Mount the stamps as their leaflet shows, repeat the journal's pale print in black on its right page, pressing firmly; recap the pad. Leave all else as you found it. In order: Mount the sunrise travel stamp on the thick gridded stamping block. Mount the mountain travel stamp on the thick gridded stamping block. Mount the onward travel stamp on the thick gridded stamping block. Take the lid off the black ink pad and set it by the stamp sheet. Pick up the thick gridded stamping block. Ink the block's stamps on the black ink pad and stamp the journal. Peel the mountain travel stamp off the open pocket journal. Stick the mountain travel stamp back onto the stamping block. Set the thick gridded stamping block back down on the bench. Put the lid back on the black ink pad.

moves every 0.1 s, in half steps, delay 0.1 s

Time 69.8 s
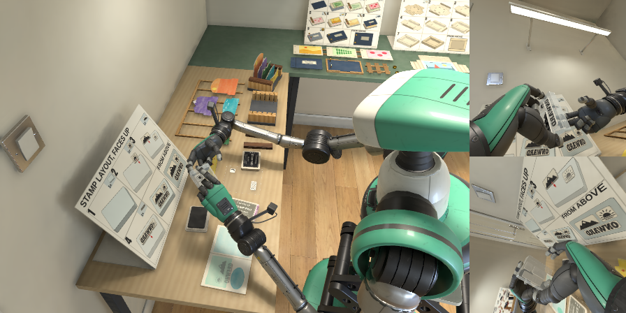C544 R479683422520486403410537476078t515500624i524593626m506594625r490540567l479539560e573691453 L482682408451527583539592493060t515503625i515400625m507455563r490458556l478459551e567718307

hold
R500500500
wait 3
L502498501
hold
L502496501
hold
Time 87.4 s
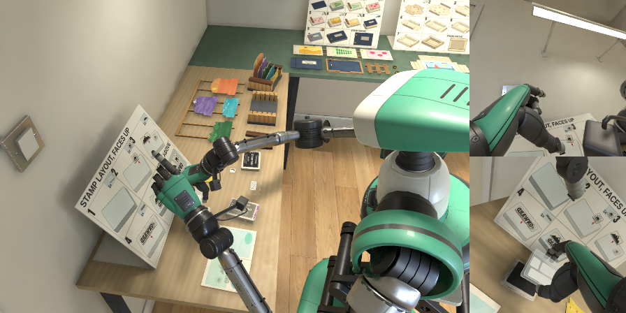C544 R470701402500600500400500505056t515512624i524583625m506583625r490543556l478542551e561673451 L460651388450525583539592495072t515512623i515394623m507456574r490460566l479461559e541699289

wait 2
R503500499
R505512494
R511528487501502498500
R514544480
R515550478502502501500
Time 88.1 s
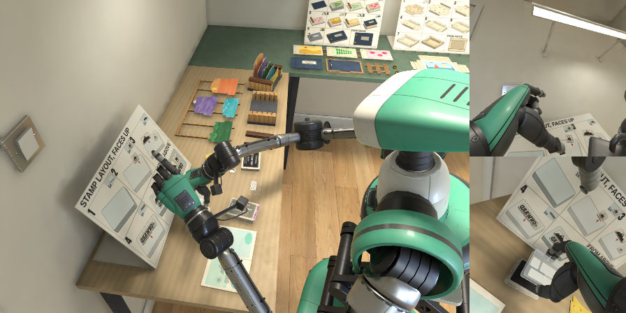C544 R471705400500600500400500505056t515512624i524583625m506583625r490543556l478542551e562674451 L460651388450525583539592495072t515512623i515394623m507456574r490460566l479461559e541699289

R512546484
R508532493500502500500
R503522499
R500518500t504538490
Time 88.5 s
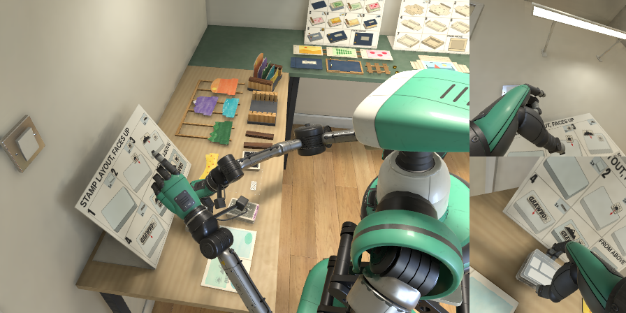C544 R473713398500600500400500507056t515512624i524583625m506583625r490543556l478542551e563679450 L460651388450525583539592495072t515512623i515394623m507456574r490460566l479461559e541699289

R501512498505500498500
R501510498510500494500
hold
R500510500502500496500
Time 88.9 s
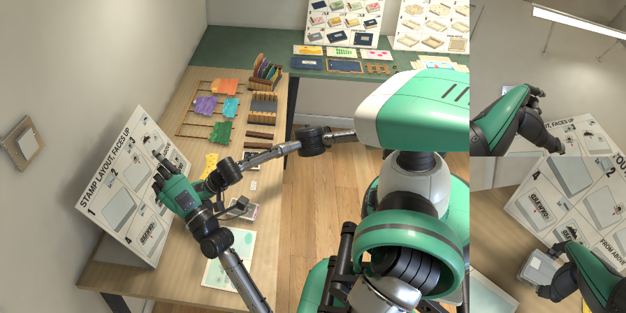C544 R473714397501600503400501507056t515512624i524583625m506583625r490543556l478542551e563679448 L460650388450525583539592495072t515512623i515394623m507456574r490460566l479461559e541699289

R501510503492500498500
R500510504485500499500
R500510504487500498500
hold
